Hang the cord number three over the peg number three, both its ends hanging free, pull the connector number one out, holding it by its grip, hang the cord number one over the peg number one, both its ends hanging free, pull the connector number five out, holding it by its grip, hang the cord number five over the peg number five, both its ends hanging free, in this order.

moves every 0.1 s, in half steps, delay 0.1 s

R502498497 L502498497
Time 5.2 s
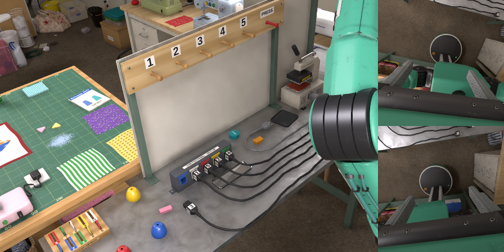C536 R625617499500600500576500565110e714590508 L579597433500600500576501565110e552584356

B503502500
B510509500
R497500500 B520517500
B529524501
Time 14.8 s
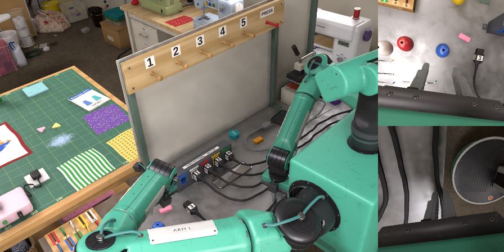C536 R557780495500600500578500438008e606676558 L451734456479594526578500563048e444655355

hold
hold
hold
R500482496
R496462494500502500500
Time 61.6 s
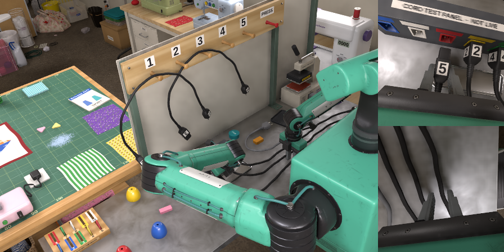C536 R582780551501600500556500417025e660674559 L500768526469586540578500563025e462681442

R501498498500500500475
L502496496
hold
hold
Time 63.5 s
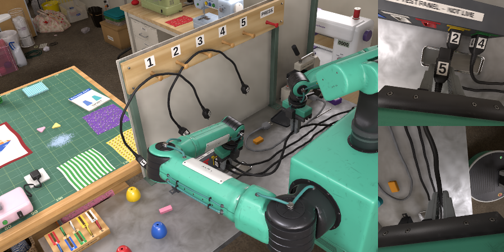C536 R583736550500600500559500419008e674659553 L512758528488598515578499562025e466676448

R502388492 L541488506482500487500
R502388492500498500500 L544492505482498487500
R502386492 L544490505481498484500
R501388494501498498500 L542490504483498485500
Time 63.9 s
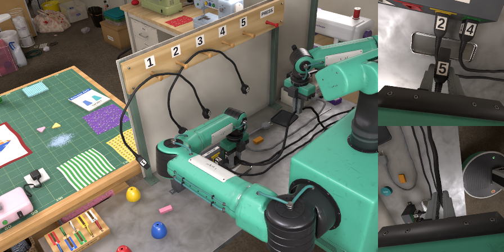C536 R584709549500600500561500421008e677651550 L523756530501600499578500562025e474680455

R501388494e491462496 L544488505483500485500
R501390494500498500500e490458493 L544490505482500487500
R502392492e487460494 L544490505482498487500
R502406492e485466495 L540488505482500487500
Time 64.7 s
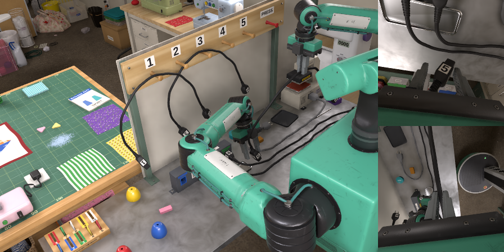C536 R584670549500600500562500422008e674638548 L539751534520595475578500562056e488684465

R496444505504500502500 L496462500
R491456514506500505500 L485464493503500503500
R486472525510500507500 L474468484506500505500
R484484534513500510500 L454476466511500510500
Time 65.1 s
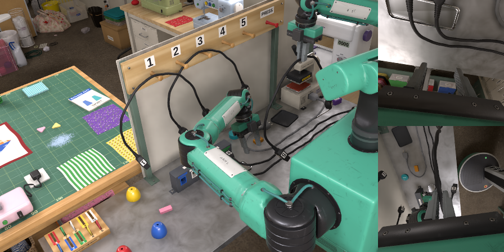C536 R583659551498600503563503422008e672634547 L538744534520595475578500562056e487680465

R480494544516500512500 L433484449516500512500
R475496554521500516500 L420486439520500514500
R470494561525500518500e504508502 L418488434519500516500
R467494571528500522500e504508502 L422490431518500517500
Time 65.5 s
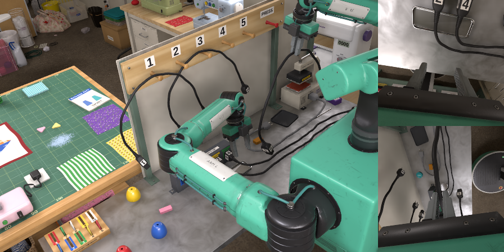C536 R577657563487598516561521424008e672635548 L523740522510599488578499562056e467673448

R466494579529500522500e503512503 L424494430521500516500
R467494582529502522500 L429498425521500516500
R465492581531500523500 L436504420519500516500
R466492574529500522500 L440506420519500516500
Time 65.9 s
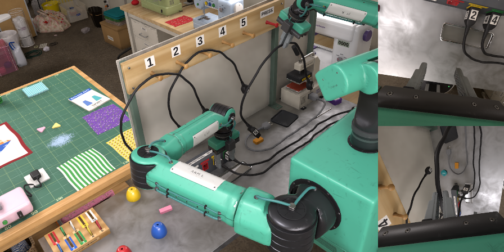C536 R571656579473590534556543429008e673638548 L508739509499600502578499562056e455669433

R470492565526500521500 L447506425517500515500e461488418
R474492556523500517500 L459504441512500512500
R481494546519500516500 L474502461507498508500
R485496537516500514500 L489502482
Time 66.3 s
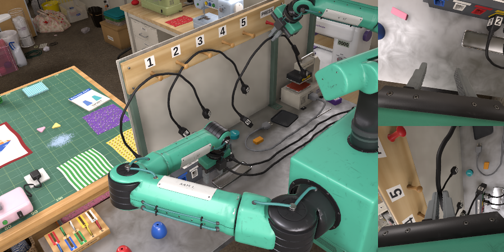C536 R564655594461577550549563440008e673641550 L497740493488598515578500562056e446666415

R487494529511500510500
R490494517508500506500
R494494508
R497496501504500502500 L500498496
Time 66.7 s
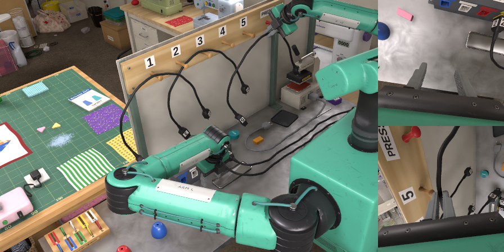C536 R561655602455570556544572446008e673643550 L496741491487598516578500563056e445667412

hold
hold
hold
hold
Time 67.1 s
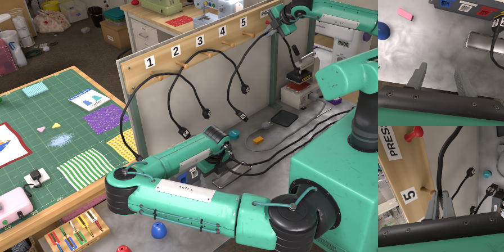C536 R560655602455568557543573447008e673643550 L496741491487598516578500563056e445667412

hold
R501496494
hold
hold
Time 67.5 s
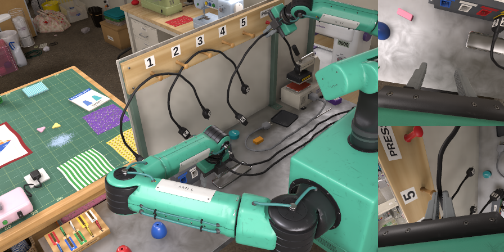C536 R560655602455569557543573447008e673643550 L496741491487598516578500563056e445667412

hold
hold
hold
hold
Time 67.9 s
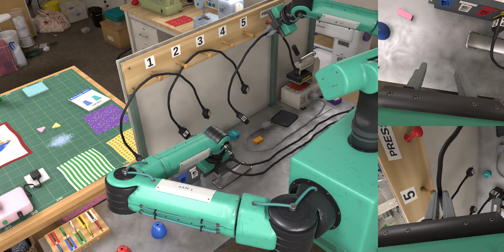C536 R560655602455569557543573447008e673643550 L496741491487598516578500563056e445667412

hold
hold
hold
hold
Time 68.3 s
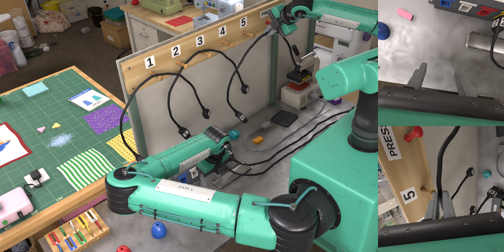C536 R560655602455569557543573447008e673643550 L496741491487598516578500563056e445667412

hold
hold
hold
hold
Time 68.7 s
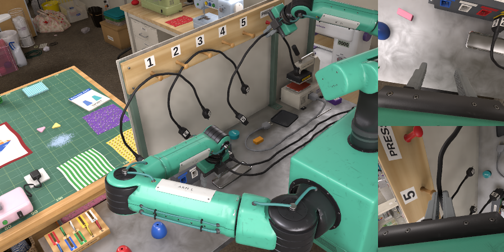C536 R560655602455569557543573447008e673643550 L496741491487598516578500563056e445667412

hold
hold
hold
hold
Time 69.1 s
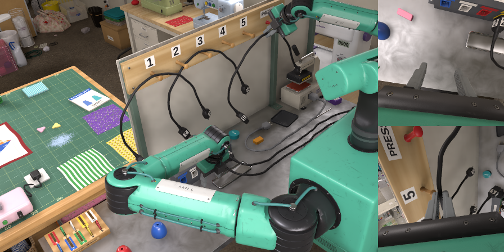C536 R560655602455569557543573447008e673643550 L496741491487598516578500563056e445667412

hold
hold
hold
hold
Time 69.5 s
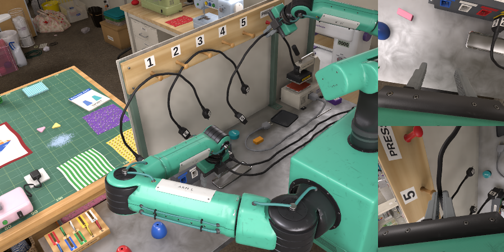C536 R560655602455569557543573447008e673643550 L496741491487598516578500563056e445667412

hold
hold
hold
hold
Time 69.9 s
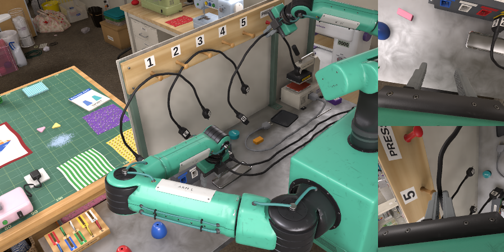C536 R560655602455569557543573447008e673643550 L496741491487598516578500563056e445667412

hold
hold
hold
hold
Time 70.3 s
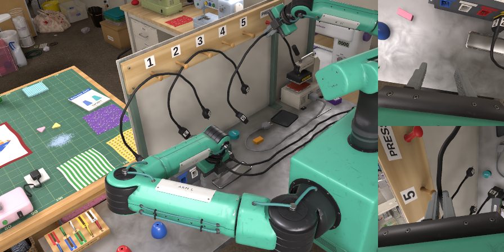C536 R560655602455569557543573447008e673643550 L496741491487598516578500563056e445667412

hold
hold
hold
hold
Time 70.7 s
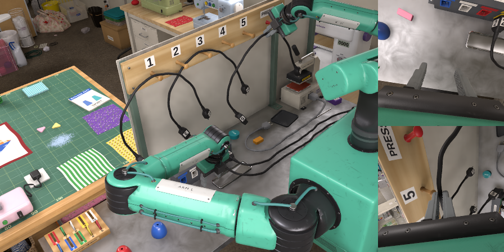C536 R560655602455569557543573447008e673643550 L496741491487598516578500563056e445667412

hold
hold
hold
hold
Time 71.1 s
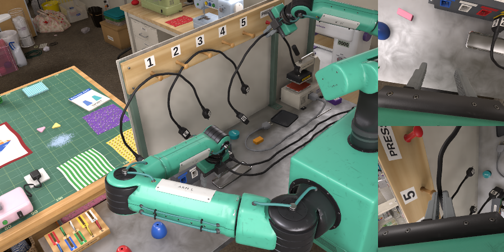C536 R560655602455569557543573447008e673643550 L496741491487598516578500563056e445667412

hold
hold
hold
hold
